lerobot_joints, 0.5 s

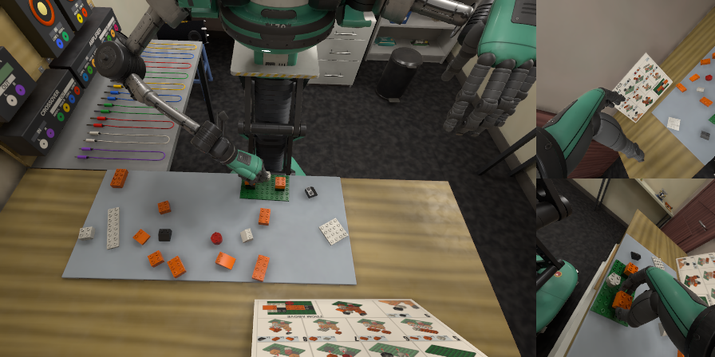R joints 39 49 -65 110 75 -54 -38, 350 -64 60, -1 -1 -100, 8 100 -1, 26, tips 15 25 124, 25 65 126, 7 66 125, -10 43 56, -22 41 51. L joints 80 61 -37 109 79 -99 25, 458 261 486, 0 0 -100, -97 25 0, 96, tips 15 12 123, 21 -106 124, 4 -106 125, -13 -107 122, -28 -104 102. Torso joints 345. Base. Camera 773 -18 739, -53 1 -85, -3 100 3
{"right_j1.pos": 38.7, "right_j2.pos": 48.8, "right_j3.pos": -65.2, "right_j4.pos": 110.5, "right_j5.pos": 74.9, "right_j6.pos": -54.2, "right_j7.pos": -37.7, "right_grip.pos": 27, "right_thumb_x.pos": 14.7, "right_thumb_y.pos": 24.6, "right_thumb_z.pos": 124.2, "right_index_x.pos": 24.6, "right_index_y.pos": 65.0, "right_index_z.pos": 125.8, "right_middle_x.pos": 6.8, "right_middle_y.pos": 66.4, "right_middle_z.pos": 124.8, "right_ring_x.pos": -10.4, "right_ring_y.pos": 42.5, "right_ring_z.pos": 56.1, "right_little_x.pos": -21.8, "right_little_y.pos": 41.5, "right_little_z.pos": 50.7, "left_j1.pos": 80.3, "left_j2.pos": 60.7, "left_j3.pos": -37.4, "left_j4.pos": 109.0, "left_j5.pos": 79.4, "left_j6.pos": -99.2, "left_j7.pos": 25.5, "left_grip.pos": 100, "left_thumb_x.pos": 15.1, "left_thumb_y.pos": 12.0, "left_thumb_z.pos": 123.1, "left_index_x.pos": 21.1, "left_index_y.pos": -105.7, "left_index_z.pos": 124.2, "left_middle_x.pos": 4.0, "left_middle_y.pos": -106.2, "left_middle_z.pos": 125.3, "left_ring_x.pos": -12.5, "left_ring_y.pos": -106.9, "left_ring_z.pos": 121.6, "left_little_x.pos": -28.1, "left_little_y.pos": -104.4, "left_little_z.pos": 102.2, "t1.pos": 345.3, "forward.pos": 0.0, "left.pos": 0.0, "turn_left.pos": 0.0}

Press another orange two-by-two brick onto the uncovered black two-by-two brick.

{"right_j1.pos": 38.4, "right_j2.pos": 48.2, "right_j3.pos": -65.6, "right_j4.pos": 109.7, "right_j5.pos": 73.9, "right_j6.pos": -53.7, "right_j7.pos": -37.4, "right_grip.pos": 12, "right_thumb_x.pos": 17.0, "right_thumb_y.pos": 47.4, "right_thumb_z.pos": 117.2, "right_index_x.pos": 22.4, "right_index_y.pos": 51.6, "right_index_z.pos": 121.7, "right_middle_x.pos": 6.0, "right_middle_y.pos": 55.5, "right_middle_z.pos": 120.8, "right_ring_x.pos": -10.6, "right_ring_y.pos": 42.7, "right_ring_z.pos": 56.0, "right_little_x.pos": -21.0, "right_little_y.pos": 40.7, "right_little_z.pos": 51.1, "left_j1.pos": 80.3, "left_j2.pos": 60.7, "left_j3.pos": -37.4, "left_j4.pos": 109.0, "left_j5.pos": 79.4, "left_j6.pos": -99.2, "left_j7.pos": 25.5, "left_grip.pos": 100, "left_thumb_x.pos": 15.1, "left_thumb_y.pos": 12.0, "left_thumb_z.pos": 123.1, "left_index_x.pos": 21.1, "left_index_y.pos": -105.7, "left_index_z.pos": 124.2, "left_middle_x.pos": 4.0, "left_middle_y.pos": -106.2, "left_middle_z.pos": 125.3, "left_ring_x.pos": -12.5, "left_ring_y.pos": -106.9, "left_ring_z.pos": 121.6, "left_little_x.pos": -28.1, "left_little_y.pos": -104.4, "left_little_z.pos": 102.2, "t1.pos": 345.3, "forward.pos": -0.1, "left.pos": 0.1, "turn_left.pos": 0.0}
